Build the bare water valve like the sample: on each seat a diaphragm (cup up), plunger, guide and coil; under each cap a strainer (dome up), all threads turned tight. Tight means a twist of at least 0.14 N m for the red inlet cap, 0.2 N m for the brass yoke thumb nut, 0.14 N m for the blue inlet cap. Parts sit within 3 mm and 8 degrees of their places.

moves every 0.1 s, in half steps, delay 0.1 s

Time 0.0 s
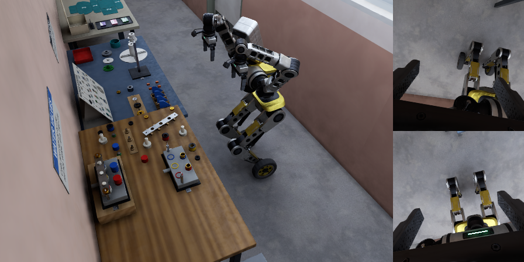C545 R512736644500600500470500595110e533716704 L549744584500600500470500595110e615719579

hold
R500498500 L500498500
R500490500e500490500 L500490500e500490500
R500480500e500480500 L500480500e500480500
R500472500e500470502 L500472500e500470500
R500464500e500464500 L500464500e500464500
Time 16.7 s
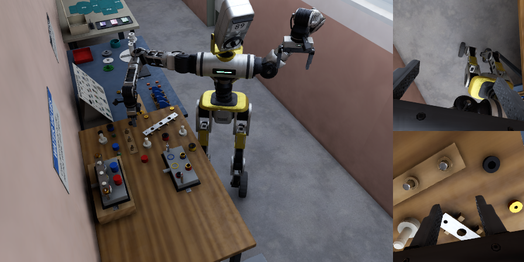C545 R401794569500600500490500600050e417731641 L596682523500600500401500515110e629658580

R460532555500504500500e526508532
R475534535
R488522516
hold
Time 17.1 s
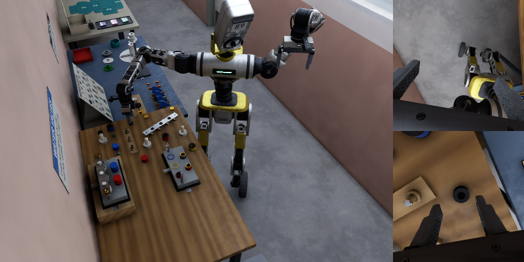C545 R394801580500600500493500600050e421732646 L596682523500600500401500515110e629658580

hold
hold
R500512500
R502526500
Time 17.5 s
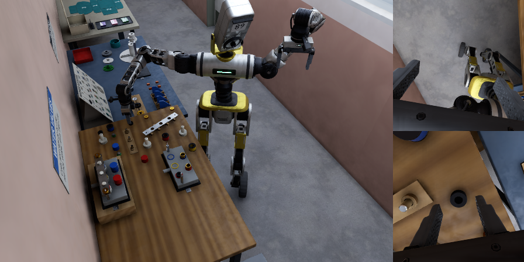C545 R394802580500600500493500600050e420732646 L596682523500600500401500515110e629658580

R500530500
R500526500
R500516500e500508498
hold
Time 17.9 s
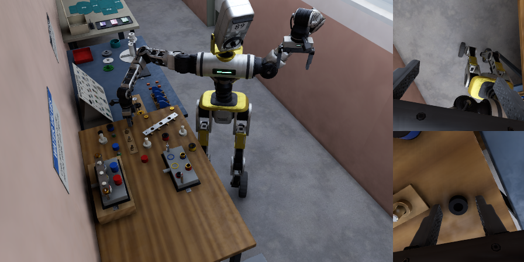C545 R394808581500600500493500600050e420732644 L596682523500600500401500515110e629658580

hold
R500500500500500500474
hold
hold
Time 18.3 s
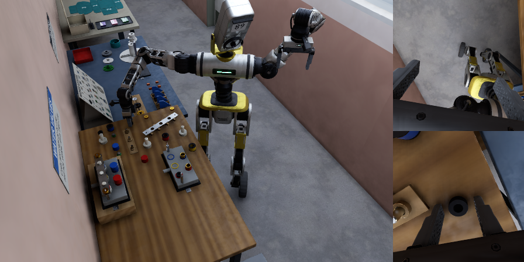C545 R394808581500600500493500600027e420733645 L596682523500600500401500515110e629658580

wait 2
R500498498500500500496
hold
R500500500
hold
R502498500
R505480497
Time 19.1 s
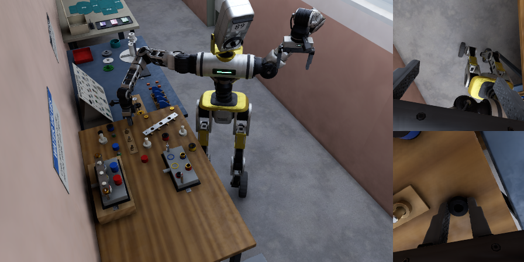C545 R394808580500600500493500600027e420732645 L596682523500600500401500515110e629658580

R510460487
R527450463500498500500
R545450442500494500500e478498471
R554456431500492500500e470498457
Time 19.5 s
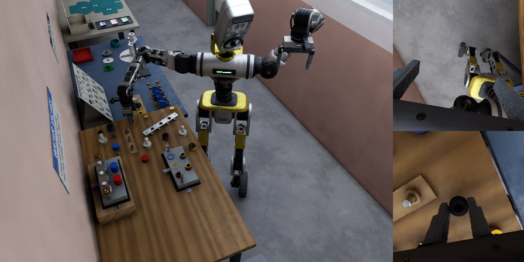C545 R398799575500600500492500600027e417731642 L596682523500600500401500515110e629657580

R557462427500492500500e463492444
R559468425500490500500e461488434
R559472423500488500500e460480426
R561476424500488498500e461472416
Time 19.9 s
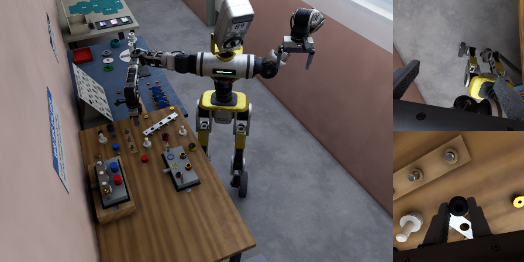C545 R411791558499600500484500599027e409728628 L596682523500600500401500515110e629657580

R559478421500488498500e466470408
R559480421498488500500
R559482421498488500500
R561484424500488500500
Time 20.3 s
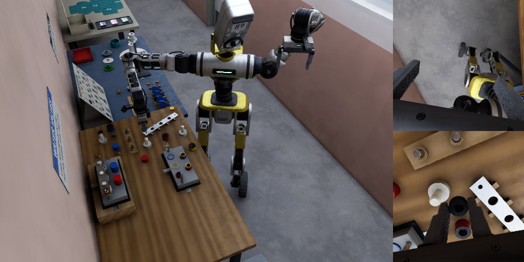C545 R424786541499600500475500597027e402720606 L596682523500600500401500515110e629657580

R561484422500488500500
R562486420498488498500
R561488422498490498500
R561490422500490500500
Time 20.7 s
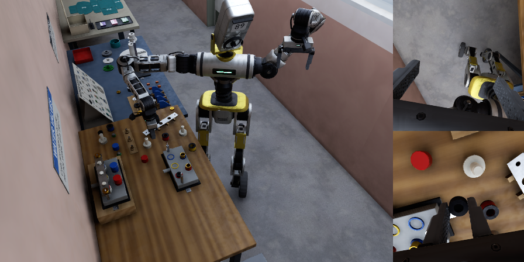C545 R438783523500600500467500594027e404712582 L596682523500600500401500515110e629657580

R561492422500488500500
R561496422498488500500e541478409
R559500421498488500500
R559506421500490500500
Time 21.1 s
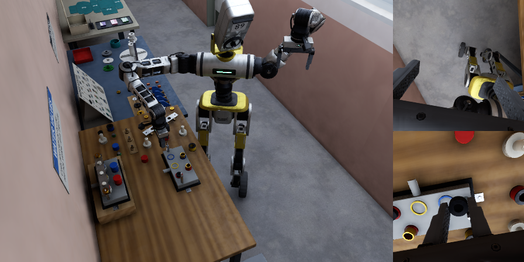C545 R451782505500600500459500591027e413708560 L596682523500600500401500515110e629658580

R559514425500492500500
R544524444498494500500
R525528465498496500500
R510518485
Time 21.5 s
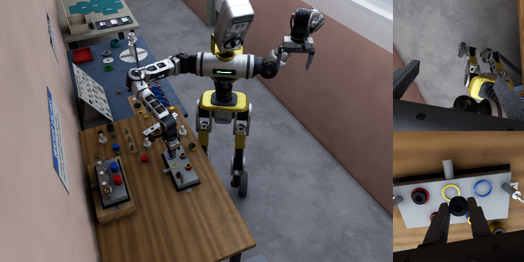C545 R463786491500600501454499589027e423710547 L596682523500600500401500515110e629658580

R503506496
hold
hold
hold
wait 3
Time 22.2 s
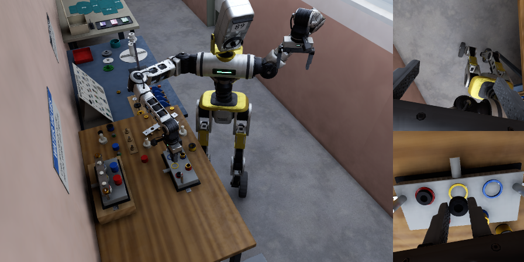C545 R463787490500600500453500588027e424711546 L596682523500600500401500515110e629658580

R498516500
R498532500
R500544502
R500546500
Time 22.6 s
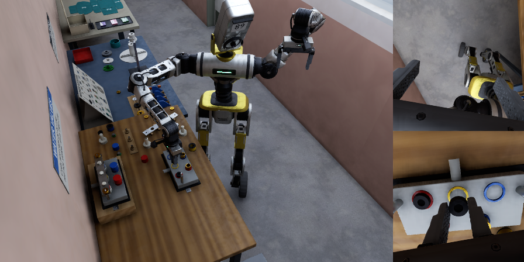C545 R463793490500600500453500588027e424714545 L596682523500600500401500515110e629658580

R500538500
R500524500
R500512500
hold
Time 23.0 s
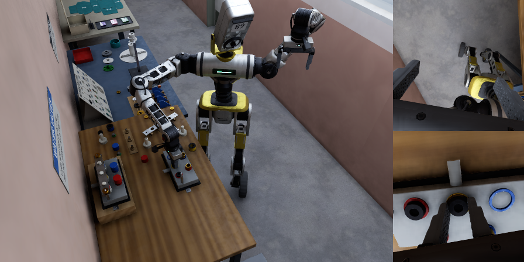C545 R463799490500600500453500588027e425716544 L596682523500600500401500515110e629658580

hold
R500500500500500500510
R500500500500500500509
hold
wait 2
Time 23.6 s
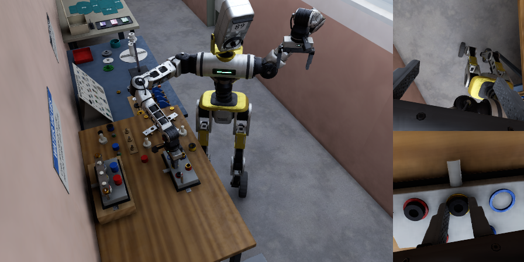C545 R463799490500600500453500588036e425716544 L596682523500600500401500515110e629658580

hold
R500498502
R493480505e495484505
R480464511
R454462528500502500500
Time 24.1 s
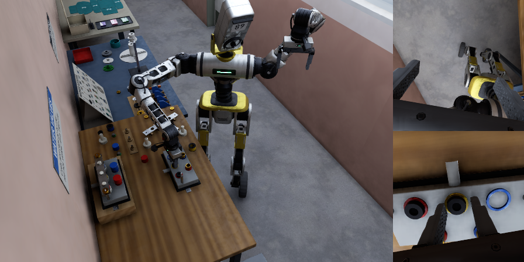C545 R461795491499600500453500588036e423714547 L596682523500600500401500515110e629658580

R429468547500506500514
R418476553500508500500
R416484555500510500500
R416488555500512500500
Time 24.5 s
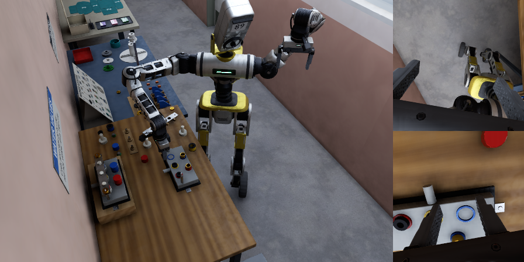C545 R444789503500600499459500591050e411712563 L596682523500600500401500515110e629658580

R414490555502512500500
R414490555502512500500e471502579
R414492555500514500500
R416494555500514500500
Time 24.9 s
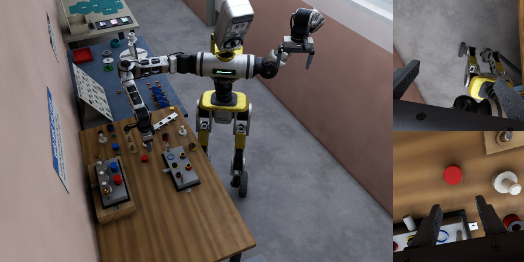C545 R425787515500600500468500595050e404713582 L596682523500600500401500515110e629658580

R415494557502514500500
R414494555502514500500
R414496555500514502500
R414496555500514502500
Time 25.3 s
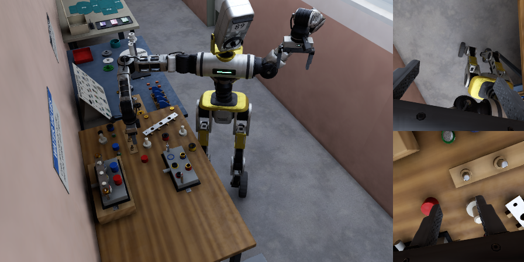C545 R406786527500600500478500598050e402718599 L596682523500600500401500515110e629658580

R414496555500514500500
R414498555502514500500
R414500555502514500500
R414502555500514500500
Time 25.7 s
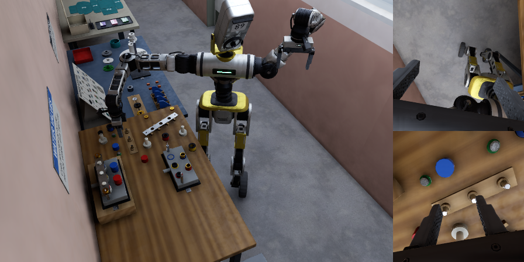C545 R384785541500600500490500600050e403721609 L596682523500600500401500515110e629658580

R414502555500514502500
R414502555500514502500e507512521
R416504555500514500500e503512510
R416508555500514500500
